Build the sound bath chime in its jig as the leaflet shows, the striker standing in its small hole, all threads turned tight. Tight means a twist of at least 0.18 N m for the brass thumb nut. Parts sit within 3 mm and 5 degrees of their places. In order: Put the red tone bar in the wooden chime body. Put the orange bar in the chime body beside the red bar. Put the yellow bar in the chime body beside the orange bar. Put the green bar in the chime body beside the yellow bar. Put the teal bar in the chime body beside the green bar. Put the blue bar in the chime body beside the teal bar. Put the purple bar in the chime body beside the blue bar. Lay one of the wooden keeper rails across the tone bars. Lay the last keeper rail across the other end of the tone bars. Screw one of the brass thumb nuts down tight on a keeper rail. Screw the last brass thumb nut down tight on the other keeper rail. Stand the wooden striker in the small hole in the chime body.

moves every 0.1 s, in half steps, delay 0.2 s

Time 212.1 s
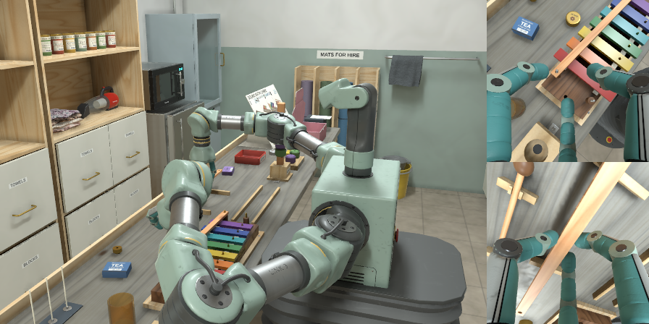C518 R464649655500600500595500468021t500479647i514509646m485510645e534591638 L462616495479571567567461563050t500533647i528483646m472483647e487597390

R536474368
R536488362499498502500
R535496358
R535498358499498502500
R535498358
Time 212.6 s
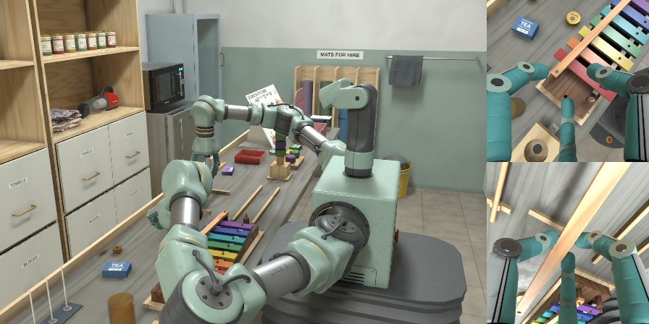C518 R470635633499600500595501469021t500479647i514509646m485509645e540586641 L462616494479571567567461563050t500533647i528483646m472483647e487597390

R537498358499498502500
R537498358
R537498358499498502500
R537498358
R535498358499498502500
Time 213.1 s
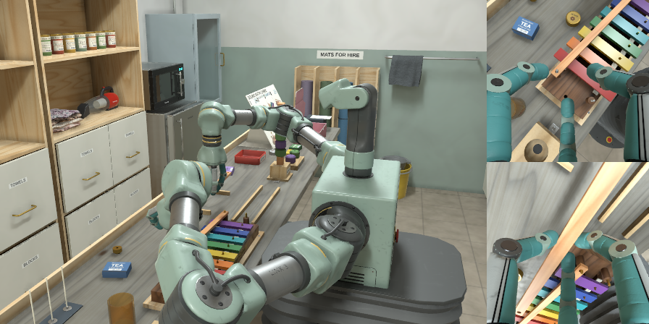C518 R476635604497600501595503470021t500479647i514509646m485509645e538587640 L462616494479571567567461563050t500533647i528483646m472483647e487597390

R535496358
R537498360500498500500
R537498360500498500500
R537498360499498502500
R537498360499498502500
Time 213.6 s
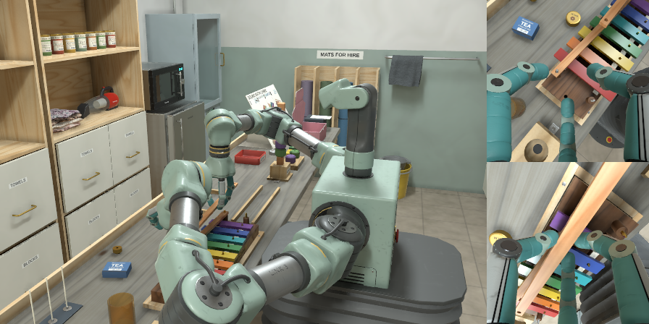C518 R483635576496600501596504471021t500479647i514509646m485509645e525587631 L462616494479571567567461563050t500533647i528483646m472483647e487597390

R537498365499498502500
R533504382
R526510403
R520520433
R513524456
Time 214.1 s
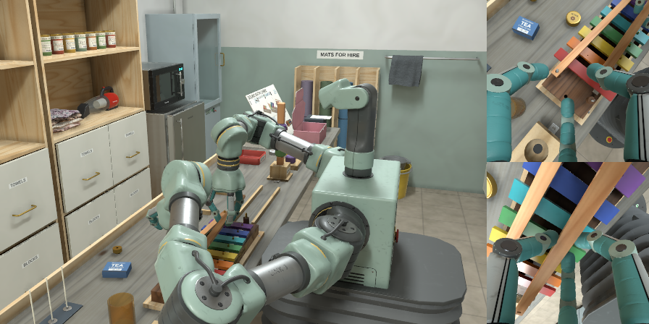C518 R490635548495600502596505473021t500479647i514509646m485509645e509587614 L462616494479571567567461563050t500533647i528483646m472483647e487597390

R508520477
R505512491
hold
hold
hold
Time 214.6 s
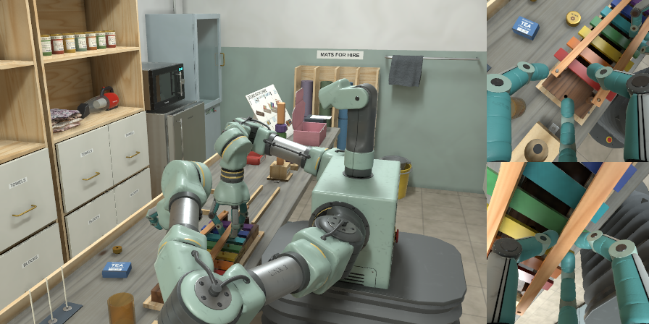C518 R492639538495600501596505473021t500479647i514509646m485509645e503590606 L462616494479571567567461563050t500533647i528483646m472483647e486597390

hold
hold
hold
R503498503
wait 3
R502500501
R501502498502500501500
R501504498502502501500
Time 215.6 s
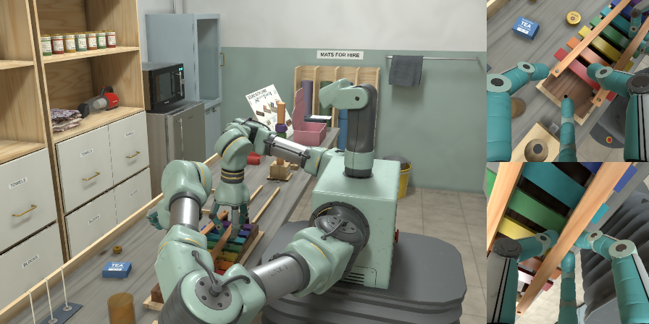C518 R492640539495600501596505473021t500479647i514509646m485509645e503590607 L462616494479571567567461563050t500533647i528483646m472483647e487597390

R501504496
R501502498502502501500
hold
hold
hold
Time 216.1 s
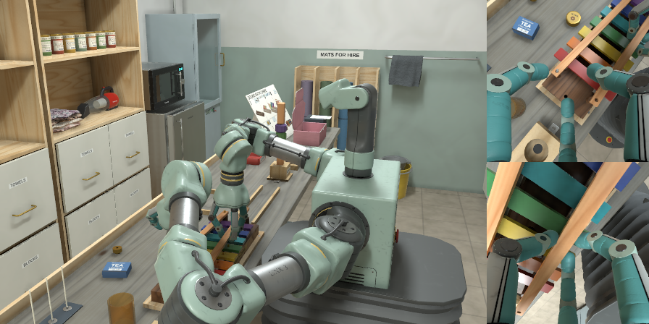C518 R492641538495600502596505472021t500479647i514509646m485509645e503590606 L462616494479571567567461563050t500533647i528483646m472483647e487597390

R504500501
R504504499
R504506499
R504508501
R502508501e497516503
R502510501
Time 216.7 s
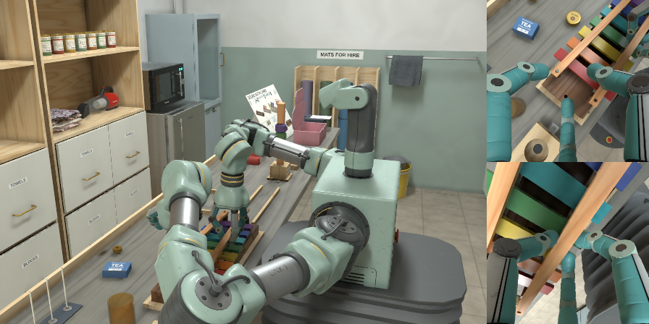C518 R492642538495600503596506472021t500479647i514509646m485509645e502591605 L462616494479571567567461563050t500533647i528483646m472483647e487597390

R502510501
R504510501
hold
hold
hold
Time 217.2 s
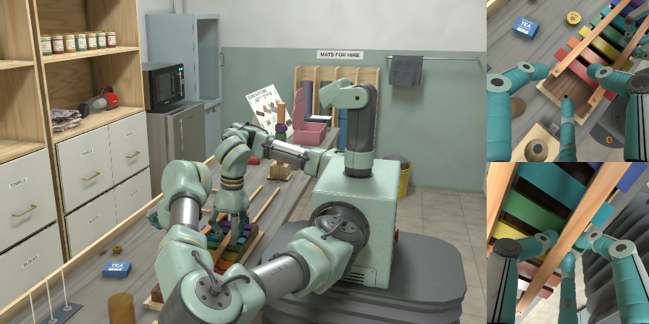C518 R492644538495600503596506472021t500479647i514509646m485509645e502593605 L462616494479571567567461563050t500533647i528483646m472483647e487597390

hold
R502502501 L492482499t500497499i498502499m503502499
R502506501 L480464497501498503500t500493498i493505498m508505498
R502508501 L462438493501496503500t500498499i498502499m503502499
R502508501t500506498i500496500m500497500 L450420491502494505500t500494499i493504498m507504498e490470516
Rt500502499i500499500m500499500 L440406489502494505500t500503501i502498501m497498501
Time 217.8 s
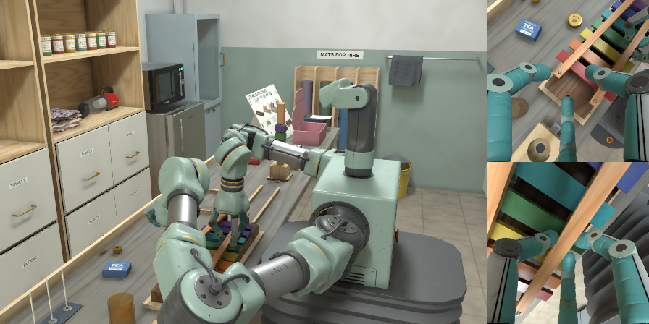C518 R492645538495600503596506472021t500479647i514509646m485509645e502594605 L461614494478571567567461563044t500530646i527485646m474485646e486596390

R504500501500498500500t500499500i501500500m499500500 L434398487502492507500
R505478504499490504500t500498500i502501500m498501500 L433394487502492505500
R505456510497478509500t500497500i504502500m497502500 L433394487502492505500i502499501
R501424526494460517500t500496500i504502500m496502500 L436400488504494506500
R500404542494444523500t500497500i504502500 L443410488502494507500
